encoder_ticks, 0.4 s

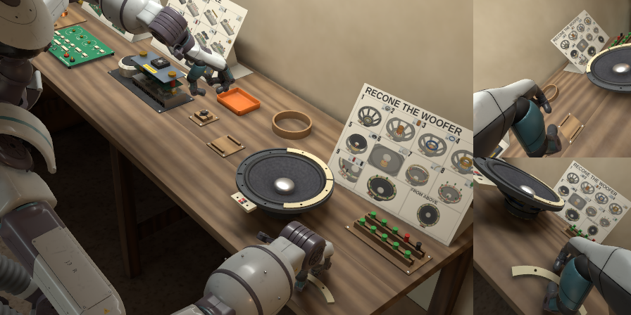R joints 77 64 -56 100 76 -52 -5, 744 -347 -1, 0 0 -100, 82 57 0, 16, tips 24 33 133, 26 84 135, 9 54 93. L joints 133 65 -101 129 62 -74 70, 650 237 208, 0 0 -100, -100 -3 0, 15, tips 24 -33 133, 26 -84 135, 8 -54 93. Torso joints 426. Base. Camera 215 -1285 1172, 26 75 -60, 95 -30 3
2923,2775,1405,3182,2909,1461,1994,16,24,33,133,26,84,135,9,54,93,3564,2789,899,3513,2755,1210,2849,15,24,-33,133,26,-84,135,8,-54,93,426,0,0,2048

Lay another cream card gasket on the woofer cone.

2925,2775,1406,3183,2908,1458,1995,11,24,36,133,26,80,135,9,54,93,3564,2789,899,3513,2755,1210,2849,16,24,-33,133,26,-84,136,8,-54,93,426,0,0,2048
